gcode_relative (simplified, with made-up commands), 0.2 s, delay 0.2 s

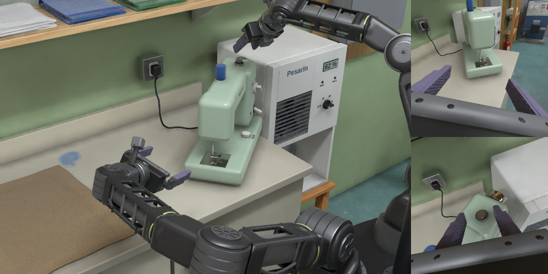R 730 -156 344, 74 -12 -66, -16 -99 0, 55. L 496 301 198, 44 -84 -33, -89 -36 -28, 110. Camera -505 941 935, 69 -53 -49, -60 -80 1

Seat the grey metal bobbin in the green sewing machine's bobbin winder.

T1 G91 G1 X-14.8 Y2.2 Z10.1
